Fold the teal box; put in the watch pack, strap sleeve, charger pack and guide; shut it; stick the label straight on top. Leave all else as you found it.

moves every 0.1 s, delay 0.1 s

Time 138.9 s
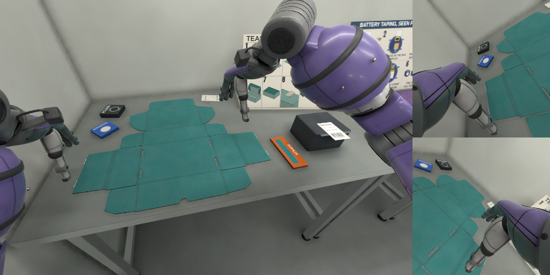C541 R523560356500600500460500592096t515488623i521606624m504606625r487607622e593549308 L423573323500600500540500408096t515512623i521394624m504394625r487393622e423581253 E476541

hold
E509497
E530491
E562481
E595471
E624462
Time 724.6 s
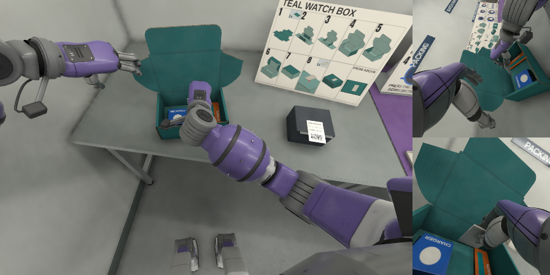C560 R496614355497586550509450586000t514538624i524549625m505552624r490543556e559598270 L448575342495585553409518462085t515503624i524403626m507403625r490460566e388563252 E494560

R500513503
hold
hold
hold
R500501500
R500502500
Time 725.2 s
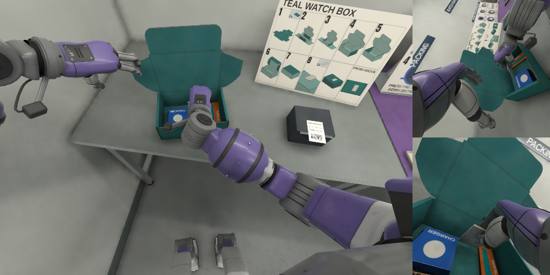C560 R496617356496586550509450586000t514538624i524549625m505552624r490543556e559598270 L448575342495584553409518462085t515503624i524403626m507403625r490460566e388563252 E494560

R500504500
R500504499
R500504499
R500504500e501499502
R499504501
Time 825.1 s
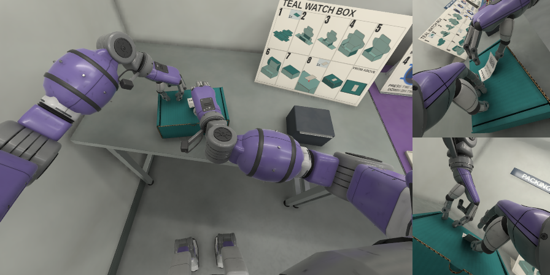C560 R497606349486574565485433573030t522526625i521570626m504572625r488573621e580587279 L475611358497600508404499473018t515470624i524437626m506437625r490460566e419570286 E494560

Rt505501500i500495500
Rt505500500i500495500 Li500498500
hold
hold
hold
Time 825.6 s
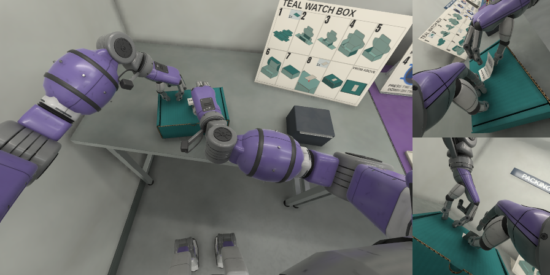C560 R497606349486574565485433573025t528528625i521564626m504572625r488573621e580587279 L475611358497600508404499473018t515470624i524437625m506437625r490460566e419570286 E494560

hold
Rt492505500i500496500
hold
Ri500496500
hold
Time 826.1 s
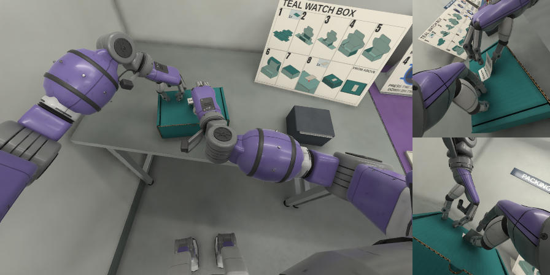C560 R497606349486574566485433573019t521533625i521560626m504572625r488573621e580587279 L475611358497600508404499473018t515470624i524437625m506437625r490460566e419570286 E494560

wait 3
Li500498501
hold
hold
Rt501514496i500493497
hold
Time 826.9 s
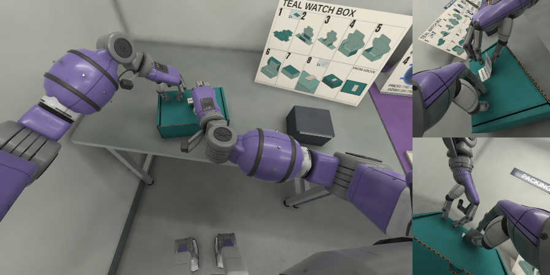C560 R497606349486574566485433573015t521535624i521558625m504572625r488573621e580587279 L475611358497600508404499473018t515470624i524437625m506437625r490460566e419570286 E494560

Rt501513496i500493497
Rt502512496i500493497
Rt502513495
Rt503512496
hold
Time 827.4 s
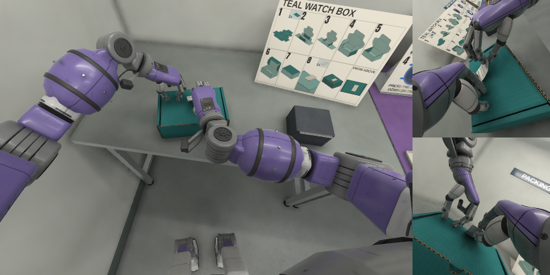C560 R497606349486574566485433573004t522545622i522556624m504572625r488573621e580587279 L475611358497600508404499473018t515470624i524437625m506437625r490460566e419570286 E494560

Rt502509496
hold
hold
R500501500502501500500 L500498502
R500501499504502500500e498502499 L501494503
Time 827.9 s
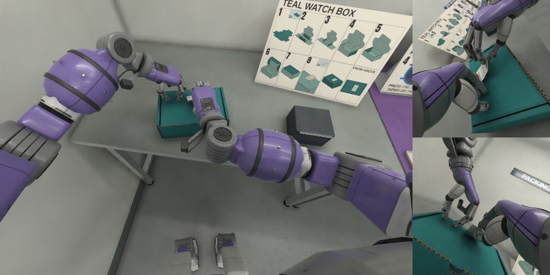C560 R497606349486574566485433572004t522545622i522556624m504572625r488573621e580587279 L475611358497600508404499473018t515470624i524437626m506437625r490460566e419570286 E494560

R501501498505503501500 L502490504
R502500498505503501500 L503489504i500501499
R502502498505502501500 L506492505499501500500
R501502499505502501500 L510495506498502500500
R501502499505503500500 L512495506497502501500i500501500
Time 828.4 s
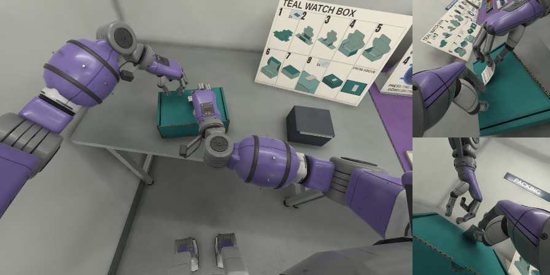C560 R497606349488567573489426566004t522545622i522556624m504572625r488573621e579589277 L477607361497600507403499474018t515470624i524436625m506437625r490460566e421567289 E494560

R501501499505503501500 L512496506497502501500
R501501498505502501500 L511496506498502501500
R501501498505502501500 L511497506498503501500
R501501499505503500500 L512496506498502501500
R501502499504503500500 L512497506497502500500
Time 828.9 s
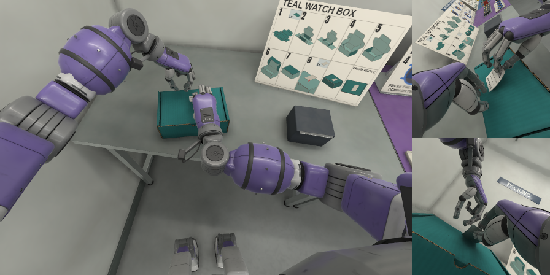C560 R498607348491559580493420559004t522545622i522556624m504572625r488573621e577592274 L484604364495600502402496479018t515470624i524437625m506437625r490460566e430563296 E494560

R501505499 L511497506497502501500
R501508498501500501500 L510497505498502501500
R501506499 L507498504
L503499501500501500500
hold
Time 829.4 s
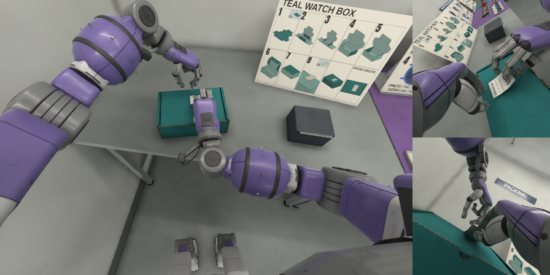C560 R498609347492557581494418557004t522545622i522556624m504572625r488573621e576593273 L488603366494600499402494482018t515470624i524437625m506437625r490460566e436560299 E494560

L499500500
R500501500 L500501500
L502504497
L505506495
L506507494
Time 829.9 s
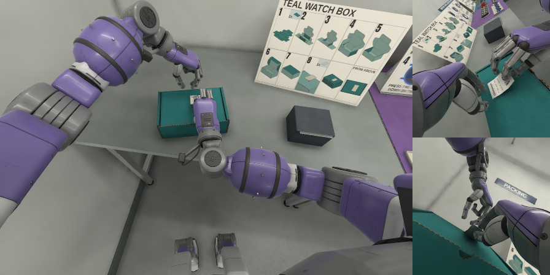C560 R498609348492557581494418557004t522545622i522556624m504572625r488573621e576593273 L489604365494600499402494482018t515470624i524437625m506437625r490460566e436561299 E494560

L506507494
L506508494
L505508495
L503505497
L501501499
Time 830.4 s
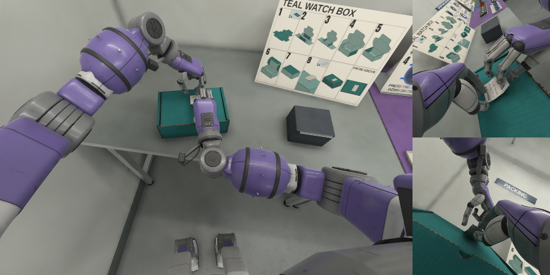C560 R498609348492558581494418557004t522545622i522556624m504572625r488573621e576593273 L492608362494600499402494482018t515470624i524437625m506437625r490460566e436564297 E494560

hold
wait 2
L500501500
L501502500
L501503499
L501503499
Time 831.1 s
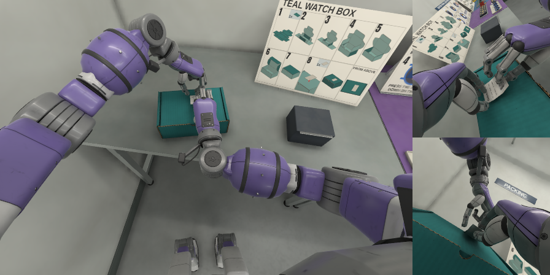C560 R498609348492558581494418557004t522545622i522556624m504572625r488573621e576593273 L492608362494600499402494482018t515470624i524437625m506437625r490460566e436564297 E494560

L500503500
L501503500500500499500
L501504500
L501504500
L500504500
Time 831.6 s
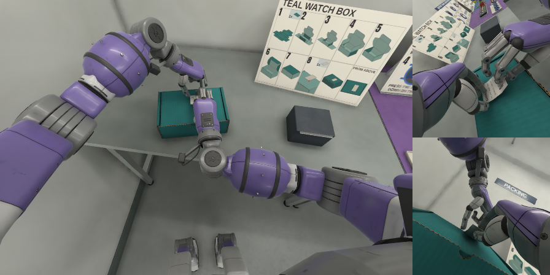C560 R498609348492558581494418557004t522545622i522556624m504572625r488573621e576593273 L492610362495600499402495482018t515470624i524437625m506437625r490460566e436565297 E494560

L500504499
L500504499
L500504499i500499500
hold
hold
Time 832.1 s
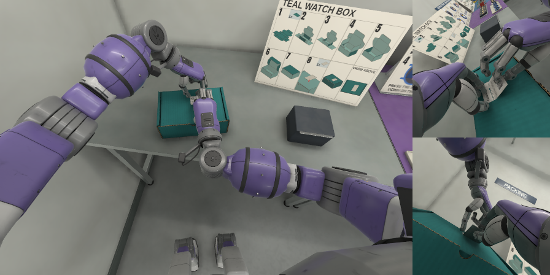C560 R498609348492558581494418557004t522545622i522556624m504572625r488573621e576593273 L493611362496600499402496482017t515470624i523438625m506437625r490460566e436566297 E494560

hold
Li501497501m501499501
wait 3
L499504499501500501500i500496502
L499504498502500501500m500498501
L499504498503500501500
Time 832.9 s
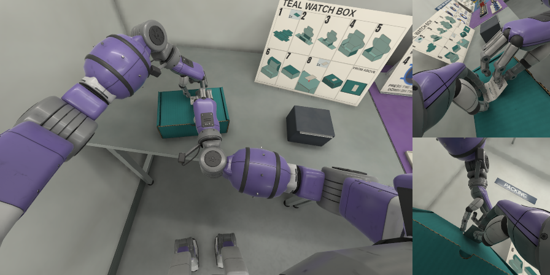C560 R498609348492558581494418557004t522545622i522556624m504572625r488573621e576593273 L493611362496600500402496482017t515470624i524438625m507437625r490460566e436566296 E494560

L499505499504500501500
L500505499504500501500i501495501m500501500
L499505499503500501500
L499505499
Li501494501
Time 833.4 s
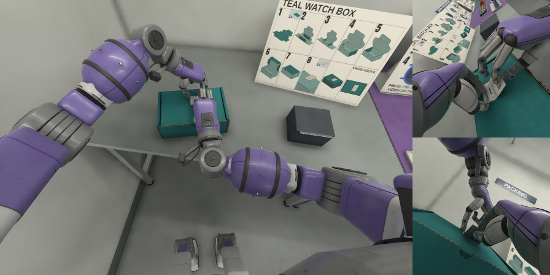C560 R498609348492558581494418557004t522545622i522556624m504572625r488573621e576593273 L493611362496600507402497482017t515470624i523438625m507436626r490460566e433568294 E494560

hold
Li501494501
Li501493502
hold
Rt501492503i500503500
Rt502487504i499503500
Rt503483504i499504500
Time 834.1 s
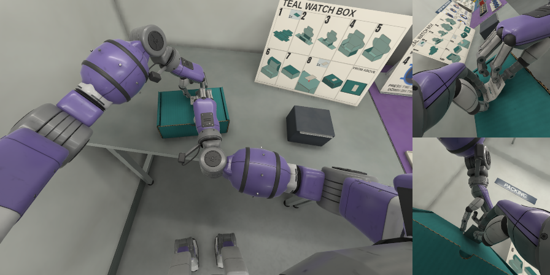C560 R498609348492557581494418557006t522543623i522556624m504572625r488573621e576593273 L493611361496600507402497482017t515470624i523438625m507437626r490460566e433568294 E494560

Rt503483503i499503500 Li502493502
Rt503491501i500503500
Rt502501499i500503500
Rt501509498i501503500 Li501492502
Rt500514497i501503500
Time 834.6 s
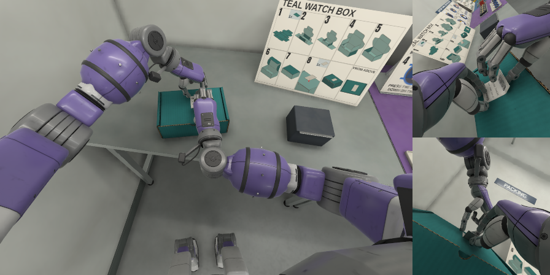C560 R499609348492558581494418557023t524529626i521562624m504572625r488573621e576593273 L493611362496600507402497482017t515470624i524438625m507437626r490460566e433568294 E494560

Rt498514497i501503500
Rt497512497i500503500
Rt497511497i500503500
Rt498511497i500503500 Li501491501
Rt499512497i500503500
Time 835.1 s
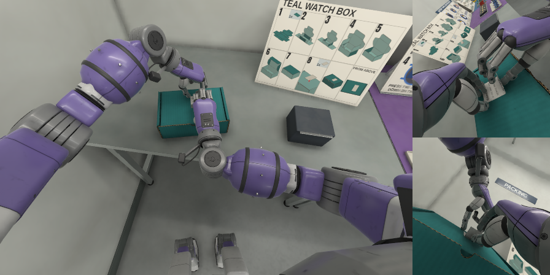C560 R498610348492558581494418557018t522536625i522566624m504572625r488573621e576593273 L493611361496600507402497482017t515470624i524437626m507437626r490460566e433568294 E494560

Rt500512497i500503500
R501498498t501511496i500503499
R501497497t502510496i500503499 Li501493502
R501497496t503510496i500503499
R500497496t504510497i500504500
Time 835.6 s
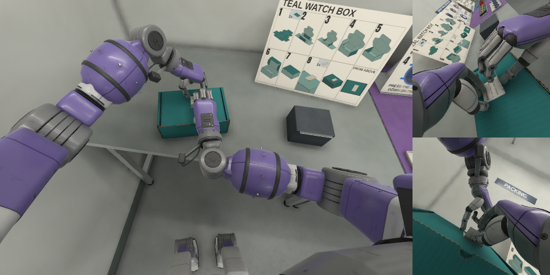C560 R499609347492558581494418557018t522538625i522570623m504572625r488573621e576593273 L493611361496600507402497482018t515470624i524436625m507437626r490460566e433568294 E494560

R500498496
R500498496500500500500t504511497
R500498495
R499498494 Li501493502
R499498494t501510496
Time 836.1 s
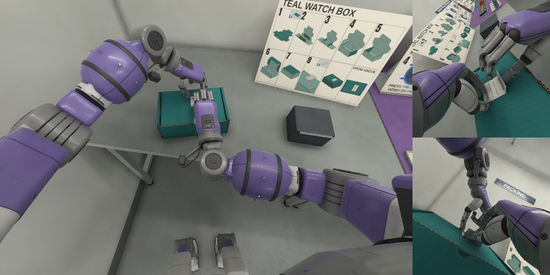C560 R499609345492558581494418557020t524539625i522574623m504572625r488573621e577593271 L493611361496600507402497482018t515470624i524436625m507437626r490460566e433568294 E494560

R499498494t500510496
R499498494t499510496e501499501 Li500493502
R500498494
R500498494t499510497 Li500494502
R500499493
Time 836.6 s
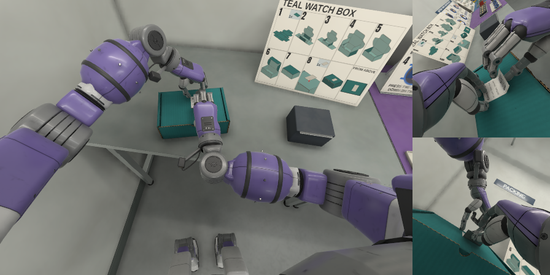C560 R499608344492558581494418557019t523539625i522574623m504572625r488573621e577593272 L493611361496600507402497482018t515470624i524436626m507437626r490460566e433568294 E494560

R500499493 Li500494501
R500499493t501508497
R501501496t502502499i500499501
R501501498i500497501
R501501499i499497501
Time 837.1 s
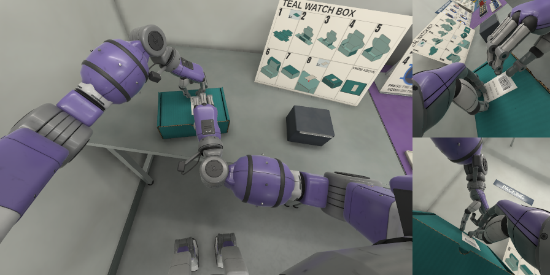C560 R499608341492557581494418557009t524549622i522574624m504572625r488573621e578593270 L493611361496600507402497482018t515470624i523436626m507437626r490460566e433568294 E494560

Li501494501
hold
Ri500501501
Li501495501
hold
hold
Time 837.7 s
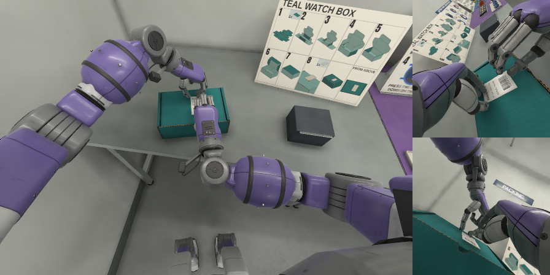C560 R499608340492558581494418557008t524549622i521572625m504572625r488573621e578593270 L493611361496600507402497482018t515470624i524436625m507437626r490460566e433568294 E494560

R500500502
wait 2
Li501496502
hold
R500498500496500500500
R499494500488500500500 Li500496501
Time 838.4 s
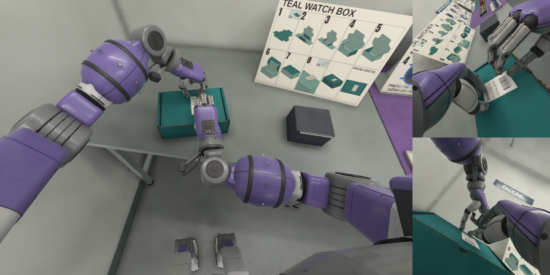C560 R499608341492558581494418557008t524549622i521572625m504572625r488573621e578593270 L493611361496600507402497482018t515470624i524436626m507437626r490460566e433568294 E494560

R498491500482500500500
R498491499480500500500e498495511
R498493499484500500500
hold
hold
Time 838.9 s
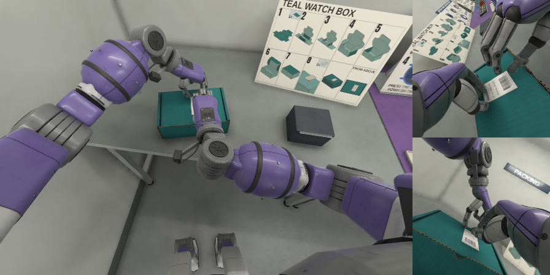C560 R498605340492578562495438578008t524549622i521572625m504572625r488573621e577592274 L493611361496600507402497482018t515470624i524437626m507437626r490460566e433568294 E494560

R500500500
hold
R500500501496500500500t491476502i500496500m500496500r500496500
R499501501489499500500t491473502i500502500m500502500r500502500
R498502501485499500500t492470502i500508500m500508500r500508500
R498502501484499500500t497481500r500509500
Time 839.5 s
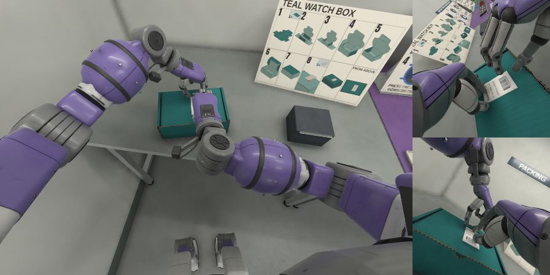C560 R498605339491583556494444583023t518533624i521570625m504571625r488571621e577591275 L493611361496600507402497482018t515470624i524437626m507437626r490460566e433568294 E494560

R498502501484499500500
R499502501483499500500e495494513
R498502502483499500500
R497502501483499500500
R498503501484499500500
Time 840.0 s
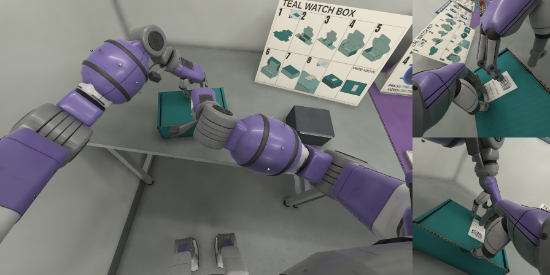C560 R497607338490596525493474596050t515514624i521579625m504580625r488580621e572589282 L493611361496600507402497482018t515470624i524437626m507437626r490460566e433568294 E494560

R500504503484498500500
R500506505483498500500 Li501496500
R500507505483498500500
R500505504488499500500
R500502502494500500500 L499505500
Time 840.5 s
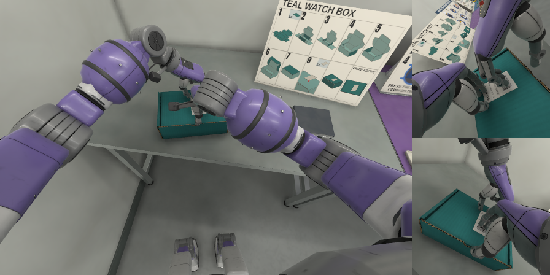C560 R497610338489599494489505599051t515514624i521579625m504580625r488580621e569586287 L493611361496600507402497482018t515470624i524436625m507437626r490460566e433568294 E494560

hold
R500500500 Li500497502
hold
R500501500
R500502500
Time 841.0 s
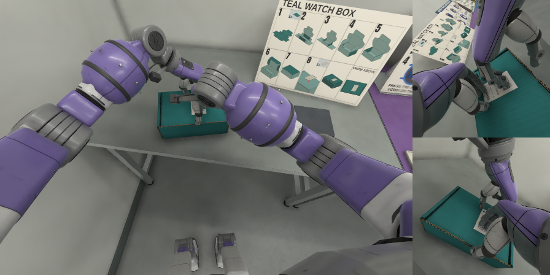C560 R496610338489599492490507599051t515514624i521579625m504580625r488580621e568586287 L493611361496600507402497482018t515470624i524437625m507437626r490460566e433568294 E494560

R500503501
R500504501
R500504501
R500504501501500500500e504499501
R500505500m500500501 Le498499500
